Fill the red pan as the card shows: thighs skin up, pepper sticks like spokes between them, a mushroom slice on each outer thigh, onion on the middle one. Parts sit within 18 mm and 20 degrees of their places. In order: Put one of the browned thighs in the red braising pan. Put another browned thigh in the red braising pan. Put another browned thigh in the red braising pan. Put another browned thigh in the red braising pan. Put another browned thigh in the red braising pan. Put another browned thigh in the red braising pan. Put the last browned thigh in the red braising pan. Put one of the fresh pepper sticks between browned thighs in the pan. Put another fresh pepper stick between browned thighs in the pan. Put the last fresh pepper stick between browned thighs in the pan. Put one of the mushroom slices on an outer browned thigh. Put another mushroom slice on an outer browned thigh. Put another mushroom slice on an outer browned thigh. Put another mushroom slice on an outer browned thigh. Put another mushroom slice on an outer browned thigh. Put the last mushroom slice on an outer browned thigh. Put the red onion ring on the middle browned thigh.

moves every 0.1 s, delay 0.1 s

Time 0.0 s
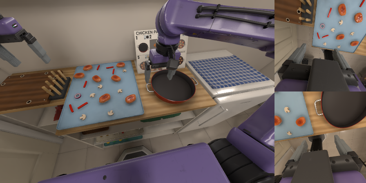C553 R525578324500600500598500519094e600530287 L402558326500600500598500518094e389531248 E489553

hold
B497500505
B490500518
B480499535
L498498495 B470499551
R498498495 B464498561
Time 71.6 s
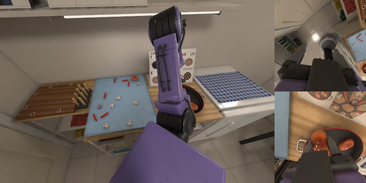C549 R569639379499600500578501563050e528528336 L365559232500600500559500581094e409532166 E446549

R525517500
R512514501
hold
R501503500
hold
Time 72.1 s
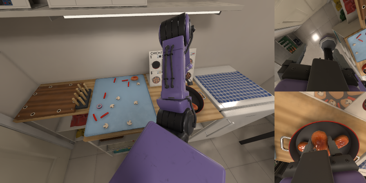C549 R578644379500600500578500563050e533531339 L365559232500600500559500581094e409532166 E446549

hold
hold
R500503500
R500508500500499500500
R500515499500497500500
R500520499500496500500e506510508
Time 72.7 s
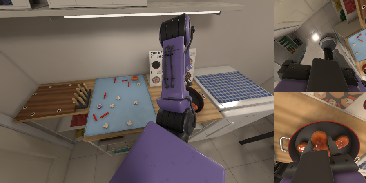C549 R578646379500600500578500563050e534532340 L365559232500600500559500581094e409532166 E446549

R500521499e506511509
R500519499e506510508
R500514500501499500500e505508506
R500510500e504505504
R500506500e502504502
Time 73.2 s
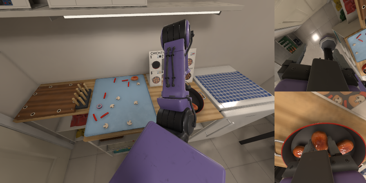C549 R578654378500600500575500566050e536535343 L365559232500600500559500581094e409532166 E446549

R500504500500500500515e502502501
hold
hold
hold
R500499499
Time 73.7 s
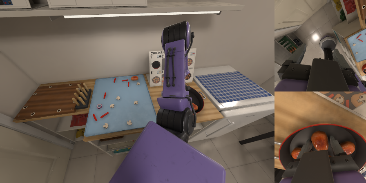C549 R578655378500600500575500566065e537536343 L365559232500600500559500581094e409532166 E446549

R500493499
R499484500
R494469501500498500500
R485458503500495500510
R467459507500490500500
R449469510500486500500e464483480
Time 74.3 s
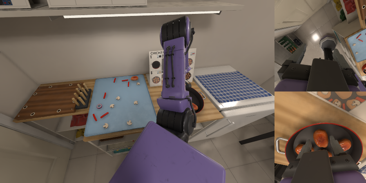C549 R576647379500600500574500567069e533531339 L365559232500600500559500581094e409532166 E446549

R435483514500482500500e462490484
R429493515499480500500e462495488
R427498516499479500500e466498490
R427499516499479500500e468501491
R426500516500479500500e470503491
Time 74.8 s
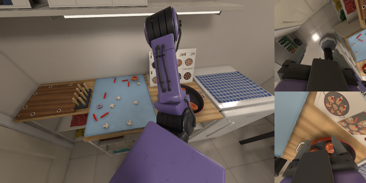C549 R549639385500600500554500584075e516527332 L365559232500600500559500581094e409532166 E446549

R426500515500479501500e471505492
R426500516500479501500
R426500518500479501500
R427500521500478501500
R430500526500478501500e478517504
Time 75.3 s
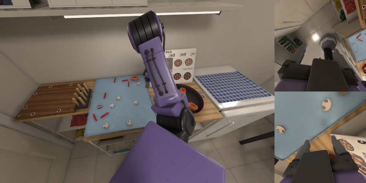C549 R519639392501600500526500596075e505530330 L365559232500600500559500581094e409532166 E446549

R436500535500479501500
R443500545500480501500
R459501556500482501500
R475502564501485501500
R490507562501488501500
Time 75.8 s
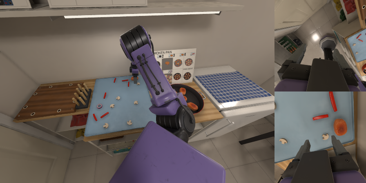C549 R496639409500600499498501600075e501543339 L365559232500600500559500581094e409532166 E446549

R498513554501491500500
R502516537
R502516521
R502511509
hold
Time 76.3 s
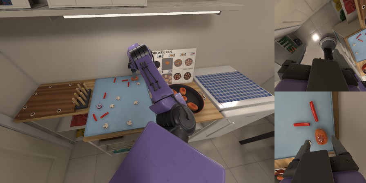C549 R494644425500600499488501599075e505559348 L365559232500600500559500581094e409532166 E446549

hold
hold
hold
hold
R501503500
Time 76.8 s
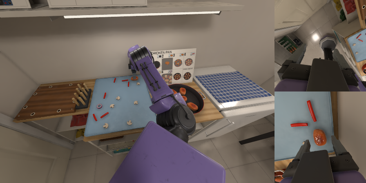C549 R494645426500600500488500599075e506559349 L365559232500600500559500581094e409532166 E446549

R502507499500502500500
R504514499500503500500
R505519499500504500500
R504521499
R502519500500502500500
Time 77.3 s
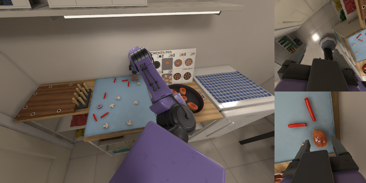C549 R496651426500600500491500600075e506562350 L365559232500600500559500581094e409532166 E446549

R501514500
R500510500
Re496504498
R500504499
hold
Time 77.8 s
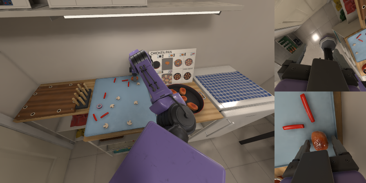C549 R496655426500600500492500600075e505565350 L365559232500600500559500581094e409532166 E446549

hold
R500500500
R500500500500500500471
hold
hold
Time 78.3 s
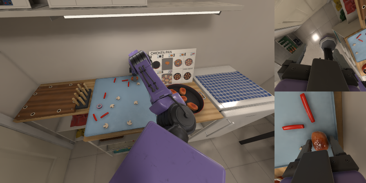C549 R496655426500600500492500600052e505565350 L365559232500600500559500581094e409532166 E446549

hold
R500499500
R500493500
R500485499500500500494
R498469496
R495457490
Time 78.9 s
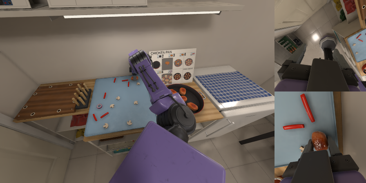C549 R496654425500600500492500600050e505564350 L365559232500600500559500581094e409532166 E446549

R487456475
R483463459500500500500
R490476446
R505487440e488451460
R528495445e499458467
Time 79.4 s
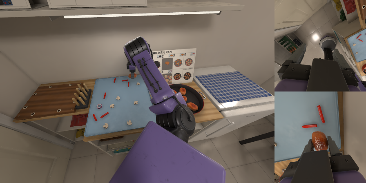C549 R491639415500600501492499600050e501546340 L365559232500600500559500581094e409532166 E446549

R548499453499499500500e510464476
R562500464
R568501470
R570501474499499500500
R570501476
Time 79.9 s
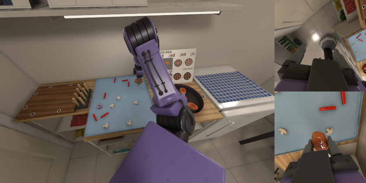C549 R511638396499600500491500600050e508529331 L365559232500600500559500581094e409532166 E446549

R571500478500498499500e532486499
R571500478e532489499
R571500479e533491499
R571500478e536492500
R571500478500499500500e537494500
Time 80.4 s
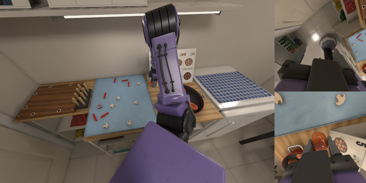C549 R540638387500600501490499599050e523523330 L365559232500600500559500581094e409532166 E446549

R571500478
R570501478e532499502
R570501479499499499500e523504506
R570500479e515509510
R571499480500498499500e517511511
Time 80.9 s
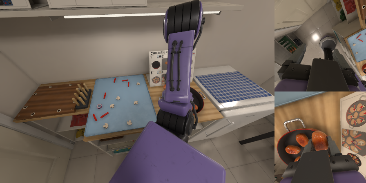C549 R569638378499600500488500599050e535524331 L365559232500600500559500581094e409532166 E446549

R571499479e523511510
R571499479e526513511
R571501479500499499500e530515511
R569502480e528519513
R560508482500499499500e529521512
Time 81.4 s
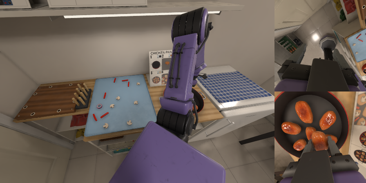C549 R598638370499600500486500599050e546529336 L365559232500600500559500581094e409532166 E446549

R548514485e524523513
R531517490e517520512
R517516495e509516511
Re503510507
R501505500
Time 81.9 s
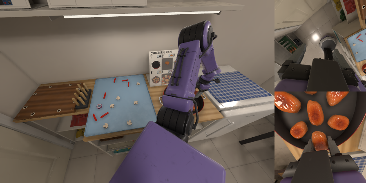C549 R613644365500600500486500599050e552537340 L365559232500600500559500581094e409532166 E446549

hold
hold
hold
R501503500
R501508500500501500500
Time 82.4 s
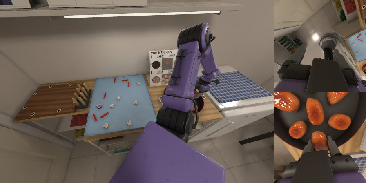C549 R613644365500600500486500599050e552537341 L365559232500600500559500581094e409532166 E446549

R502515500
R502521500500502500500
R502522500
R501520500
R500514500
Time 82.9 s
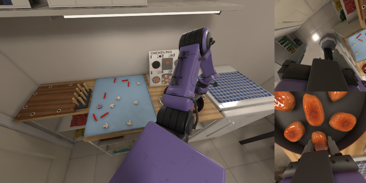C549 R614652365500600500488500599050e556541342 L365559232500600500559500581094e409532166 E446549

R500509500
R500505500
R500503500500501500515
R500502499
hold
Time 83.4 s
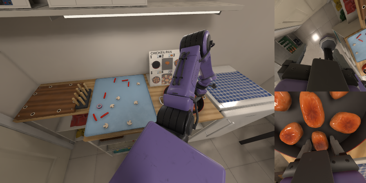C549 R614655365500600500488500599065e557542343 L365559232500600500559500581094e409532166 E446549

R500501499500500500500
R500499500
R500493500
R499484500
R493470500500499500500
R485458499500498500469e474474491
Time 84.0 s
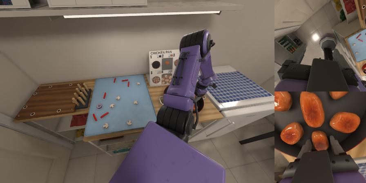C549 R614652365500600500488500599065e555540342 L365559232500600500559500581094e409532166 E446549

R466460498500496500500e463469488
R448469498500495500500e455469486
R433482498500494500500e451473485
R427492497499493501500e451477484
R425498497499493501500e452481483
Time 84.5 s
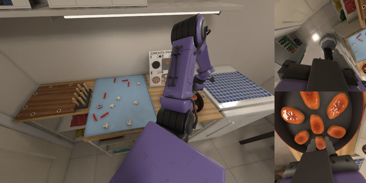C549 R597639365501600501482499598034e538528336 L365559232500600500559500581094e409532166 E446549

R424500497499492501500e454484481
R424500497500492501500e454486478
R424500496500492500500e455488476
R424500496500493500500e456490475
R424500496499493501500e458492473
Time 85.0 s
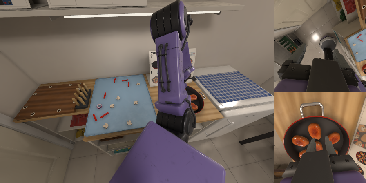C549 R567639364501600501472500596034e519522327 L365559232500600500559500581094e409532166 E446549

R424501495499493501500e459495471
R424501493499492501500e461496469
R424501490500492501500e462497467
R425500488500492501500e465498464
R425500485500492501500e468500462
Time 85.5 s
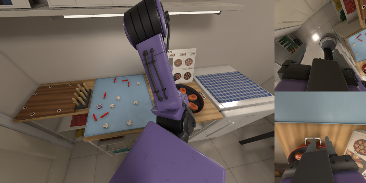C549 R536639361501600500462500593034e502521315 L365559232500600500559500581094e409532166 E446549

R426500482500492501500e471501460
R427500479500492501500e473502458
R428500476499493501500e481500460
R429500473499493501500e493496466
R429500471499493501500e503492473
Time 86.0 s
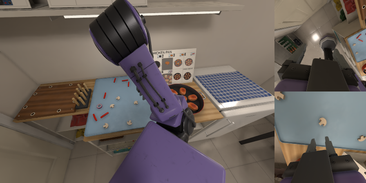C549 R509639355501600501453500588034e492521301 L365559232500600500559500581094e409532166 E446549

R429500470500492501500e508490479
R429500470500492501500e508492485
R429499469500492501500e506494490
R429499469500493501500e504497495
R429499468500493501500e501500499
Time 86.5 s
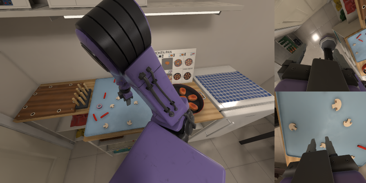C549 R478639342501600500443500582034e493519291 L365559232500600500559500581094e409532166 E446549

R429500468499493501500e497503503
R429501468499492501500e493506507
R432504470499493502500e488509512
R442513475500494502500e485513517
R456522481500496502500e483517521
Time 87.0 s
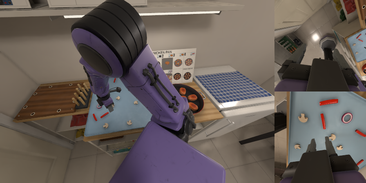C549 R453640331501600500436501577034e491521292 L365559232500600500559500581094e409532166 E446549

R473525488500497501500e485517519
R486521494e488513513
R494513498
hold
hold
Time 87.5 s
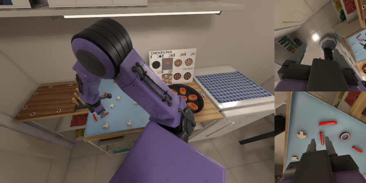C549 R442648326501600500433500574034e485527298 L365559232500600500559500581094e409532166 E446549

hold
hold
R499505500
R498510500500501500500e496506507
R497516500500502500500e494510512
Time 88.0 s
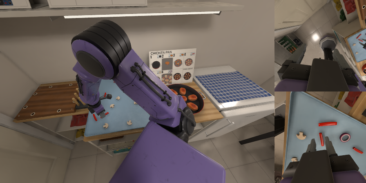C549 R441650326500600500433500574034e484528299 L365559232500600500559500581094e409532166 E446549

R497518500e493511512
R498517501e493510508
R499512501e494508505
R500508500e496505502
Re498503501
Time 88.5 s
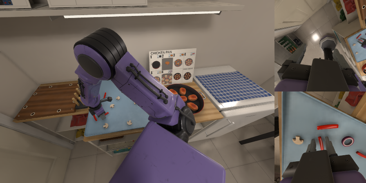C549 R440656326500600500434500575034e482531302 L365559232500600500559500581094e409532166 E446549

R500502500
hold
R500500500500500500475
hold
hold
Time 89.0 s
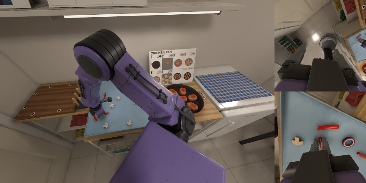C549 R440656326500600500434500575011e481531302 L365559232500600500559500581094e409532166 E446549

hold
R500499500
R500494500500500500497
R501486501
R503472502500501500500
R509460504500502500500
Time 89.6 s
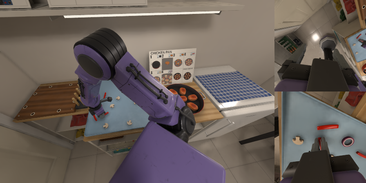C549 R441654326500600500434500575011e484529302 L365559232500600500559500581094e409532166 E446549

R523457510500506500500
R539463517500510500500
R552476524499514500500e535476502
R560488527499515500500
R563496529499516500500
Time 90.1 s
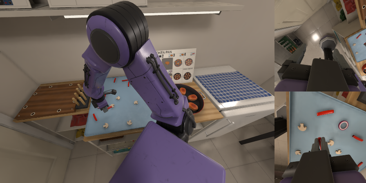C549 R453639332499600500443499582011e497518301 L365559232500600500559500581094e409532167 E446549

R565500529500517499500
R565501529500517499500
R566501529500517499500
R566500529500517499500
R567500528500517499500
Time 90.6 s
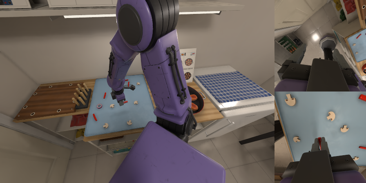C549 R479639344499600500464500593011e510514307 L365559232500600500559500581094e409532166 E446549

R567500527501517499500
R568501526501517499500e525497511
R568500525501517499500e525498511
R568501524500517499500e525500512
R568500524500517499500e526501512
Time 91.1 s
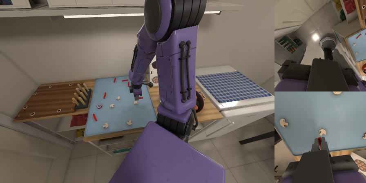C549 R506639354499600500487500599011e522513312 L365559232500600500559500581094e409532166 E446549

R569501523500517499500e525502512
R570500522500517499500e518503512
R570500521501517499500e509505514
R570500521501517499500e502507516
R570500521501517499500e499511520
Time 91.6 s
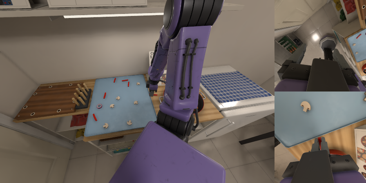C549 R533639363499600500511501599011e530514318 L365559232500600500559500581094e409532166 E446549

R570501521500517499500e498514524
R568502520500516499500e498517528
R559508518501514498500e505519529
R548513515501511498500e511518526
R531516509e513515520
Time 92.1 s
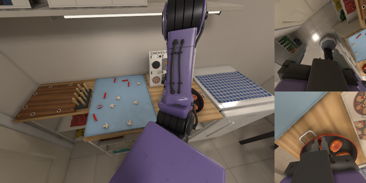C549 R560641370499600500533501595011e531521328 L365559232500600500559500581094e409532166 E446549

R517515505500504499500
R507510502
hold
hold
hold
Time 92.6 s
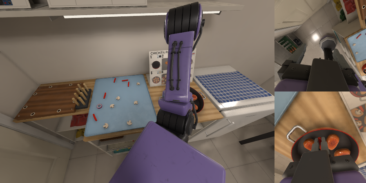C549 R566645372500600500537500593011e534524332 L365559232500600500559500581094e409532166 E446549

hold
R500504500
R500508500
R500516500
R500520500
R500522500
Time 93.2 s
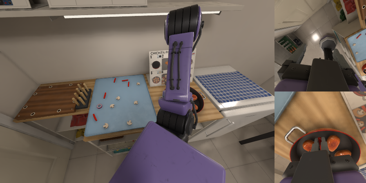C549 R566648372500600500537500593011e535525333 L365559232500600500559500581094e409532166 E446549

R500520500501500500500
R500515500
R500510500
R500505500
R500503500500500500510
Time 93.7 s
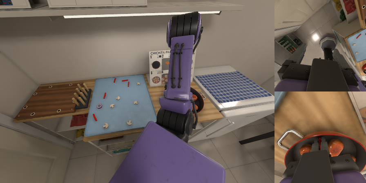C549 R566655372500600500537500593011e538529337 L365559232500600500559500581094e409532166 E446549

R500502500
hold
hold
R500499500
R500494499
R500486499
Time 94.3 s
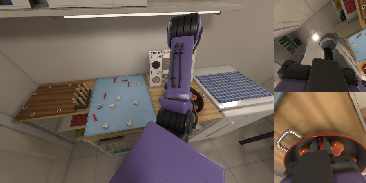C549 R566656372500600500537500593021e539529337 L365559232500600500559500581094e409532166 E446549

R497471500500501500500
R490459500500502500513e476479478
R473458501500506500500e464479474
R456464501500510500500e455483475
R441478501499514500500
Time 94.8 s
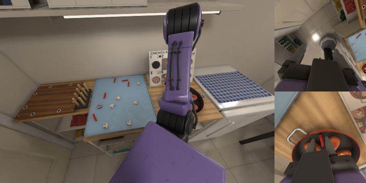C549 R561643372500600501541499591034e528522329 L365559232500600500559500581094e409532166 E446549

R433489502499516500500
R429497502499517500500
R428500502500518501500
R428501501500518501500e455507483
R428500501500518501500e456509482
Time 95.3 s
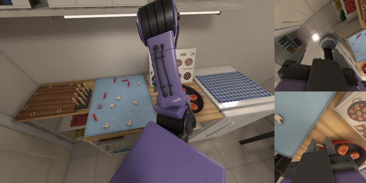C549 R534639373501600501560499580034e509521321 L365559232500600500559500581094e409532166 E446549

R428500502500517501500e457512481
R427500502499517501500
R427501503499518501500
R427501503500518501500
R427501502500518501500
